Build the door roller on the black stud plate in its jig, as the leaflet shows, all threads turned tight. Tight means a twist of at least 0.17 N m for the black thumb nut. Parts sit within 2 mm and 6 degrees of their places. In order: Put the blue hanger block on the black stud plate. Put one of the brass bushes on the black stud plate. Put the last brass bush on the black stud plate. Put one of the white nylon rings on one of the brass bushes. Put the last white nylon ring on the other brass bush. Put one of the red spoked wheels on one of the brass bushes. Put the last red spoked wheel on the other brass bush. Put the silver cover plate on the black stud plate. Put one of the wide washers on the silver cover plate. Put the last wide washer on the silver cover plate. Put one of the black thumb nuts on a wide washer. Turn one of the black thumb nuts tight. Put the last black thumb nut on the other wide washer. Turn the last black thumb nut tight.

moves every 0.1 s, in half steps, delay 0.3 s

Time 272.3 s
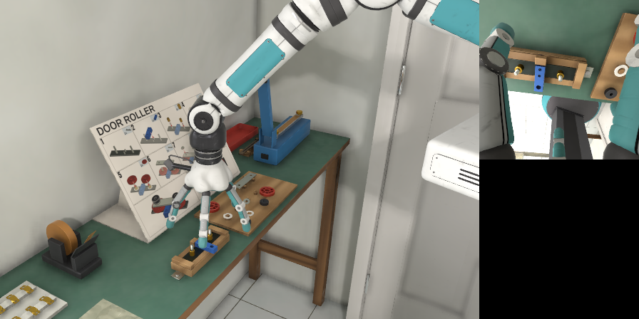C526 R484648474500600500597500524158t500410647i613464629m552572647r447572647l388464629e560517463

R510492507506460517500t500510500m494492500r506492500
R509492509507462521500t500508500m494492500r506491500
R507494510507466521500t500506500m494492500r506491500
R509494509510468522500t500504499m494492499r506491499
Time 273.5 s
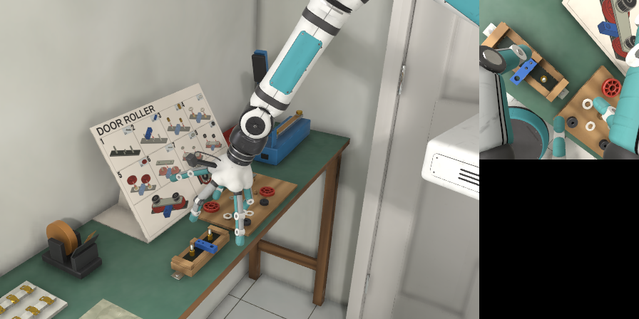C526 R487646480457590508559521578100t500438647i613464629m533546647r468545647l388464629e568504465

R512500523527466507500t500509500m493490493r507490491
R512498521530460500500t500510500m493490490r506491489
R510498522530460493500t500510497m494491488r506492490
R508498523527462486500t500511493m494492492r506492494
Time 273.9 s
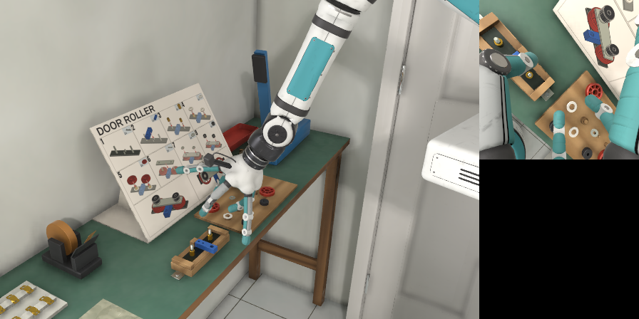C526 R488646485445583512545517587078t500446647i613464629m526536646r475534644l388464629e569503467

R510500522519470478500t500511490m494492495r502497497
R511500524511478475500t500511489m498497499r502497500
R509500525501486473500t500511492m498497499r502497500
R509502525496494471500t500510496m498498500
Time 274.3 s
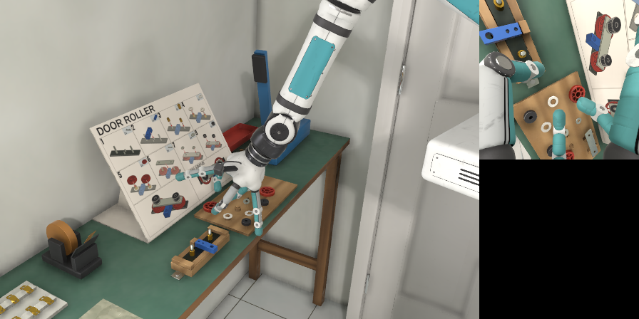C526 R490646490447584514518495598051t500459642i613464629m518525633r483524633l388464629e569503470

R507502521498490470500t500502502m498498499r502498499
R506500519501480473500t500503499i496501504m494493496r505494495l504501503
R505500515502472475500t500496499i500499500m500499500r501500500l500499500
R506502513502470475500t500500498i501500499m501501501r499501501l499499499
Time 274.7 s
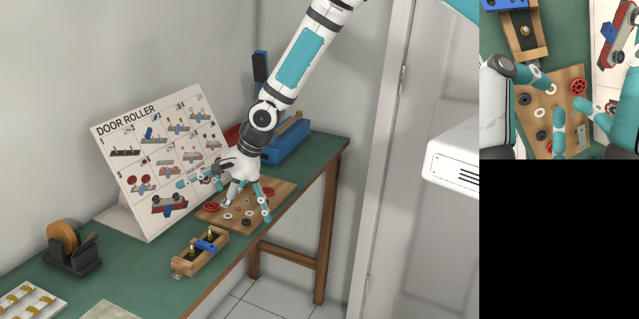C526 R492648495467594510505492600036t500473634i613464629m515521632r485521633l388464629e569505473

R505504511500468476500t500502499m502502502r498502502
R505504511498466477500t500504500i501500499m501502501
R502504510498466477500
R504506509497464479500
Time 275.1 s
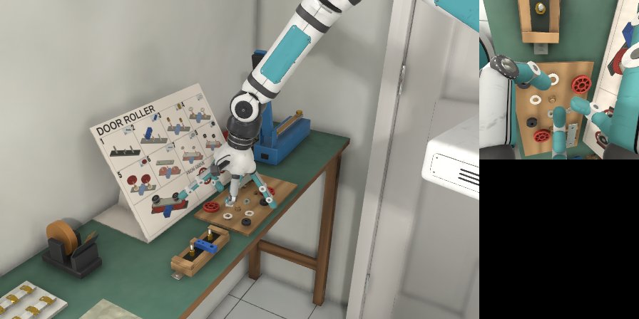C526 R493649498484599505481492598035t500472633i612464630m514519632r486520632l388463629e567509475

R503512507498468486500
R502514505498474490500
R503516501498484496500
R502516499
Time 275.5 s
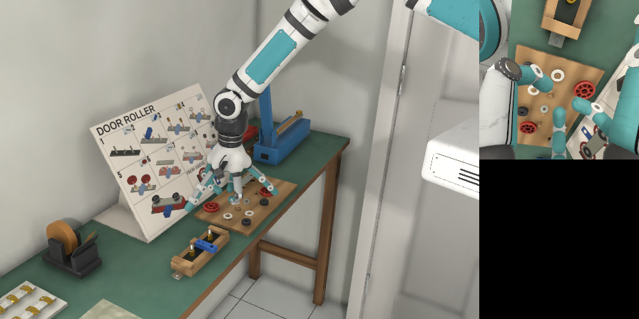C526 R494650500497600501458498591034t500475633i613463629m515520632r486520632l387463629e565514477

R504510498500500500500
hold
hold
R503516501
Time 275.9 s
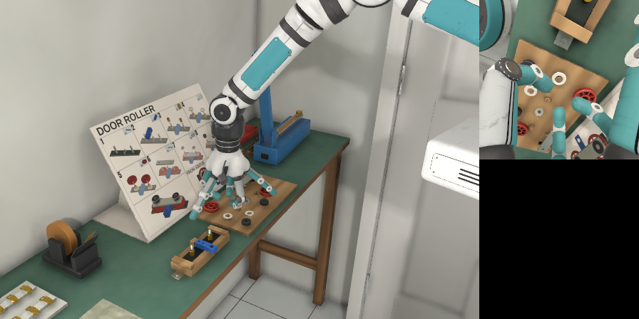C526 R494654500500600500449500586034t500475633i613463629m515520633r486520632l387463629e563519478

R503534501
R503540501
R502534499
R502528499
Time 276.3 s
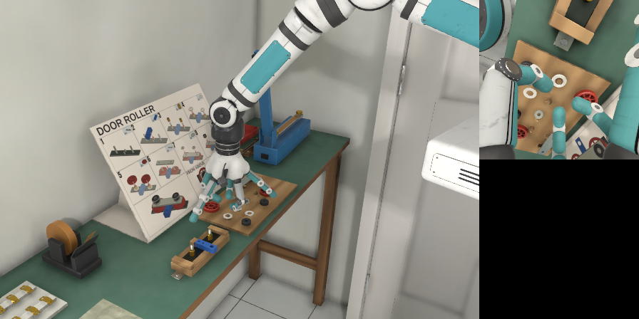C526 R494658500500600500449500586034t500475633i613463629m515520633r486520632l387463629e561522478

R502518499
R503508501
hold
hold
